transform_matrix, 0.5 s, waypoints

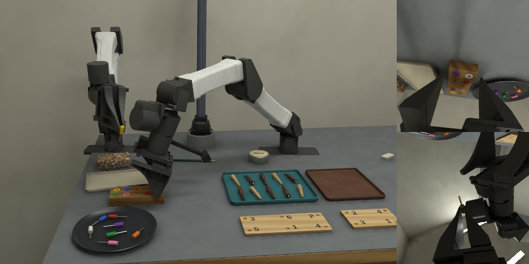R 424 -181 197, 84 54 -2, -54 83 -15, 9. L 415 -93 37, 5 -39 -92, 99 13 0, 75. Camera 1370 57 517, -94 -5 -33, -5 100 -1
right matrix: 0.067 -0.537 0.841 0.424 -0.135 0.831 0.540 -0.181 -0.989 -0.149 -0.017 0.197; gripper: 0.009
left matrix: -0.126 0.991 0.049 0.415 0.912 0.135 -0.387 -0.093 -0.390 -0.004 -0.921 0.037; gripper: 0.075

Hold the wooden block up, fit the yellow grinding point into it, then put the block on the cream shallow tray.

right gripper: 0.000
left matrix: -0.125 0.991 0.045 0.415 0.914 0.133 -0.383 -0.092 -0.386 -0.007 -0.923 0.015
